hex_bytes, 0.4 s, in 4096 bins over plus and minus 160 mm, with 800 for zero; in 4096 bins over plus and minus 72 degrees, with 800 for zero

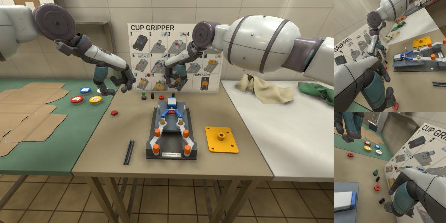R 34 329 643, 0 100 0, -80 0 60, 13, tips 21 35 153, 23 82 155, 9 55 92. L -173 277 482, 0 100 0, -84 0 -55, 8, tips 24 -38 133, 26 -78 136, 8 -54 93. Base. Camera 392, 0 60 80, 100 0 0

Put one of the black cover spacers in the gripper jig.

866801979800800800E37800800800800800800800800800800800800800800800F01800800800800800800800800800800800800
